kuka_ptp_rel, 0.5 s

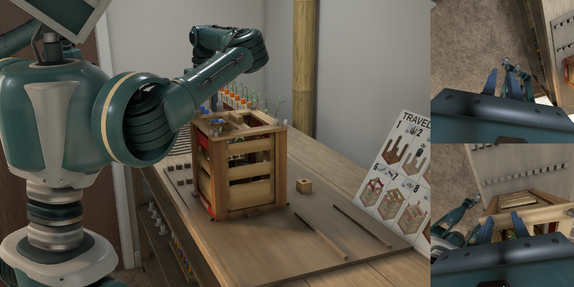R joints 108 10 -99 73 109 -90 3, 504 -12 270, -1 0 -100, 85 -53 -1, 39. L joints 127 85 -98 120 109 -113 56, 315 380 328, 0 -1 -100, 30 -96 0, 22. Torso joints 470. Base. Camera -556 -861 638, 75 58 -33, 60 -80 -4

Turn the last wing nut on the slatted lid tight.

R: PTP_REL {A1 0.92, A2 6.03, A3 0.91, A4 11.38, A5 -0.63, A6 0.51, A7 2.86}
R: GRIP(38.9)
L: PTP_REL {A1 -0.02, A2 0.13, A3 -0.01, A4 -0.04, A5 -0.06, A6 -0.01, A7 -0.17}
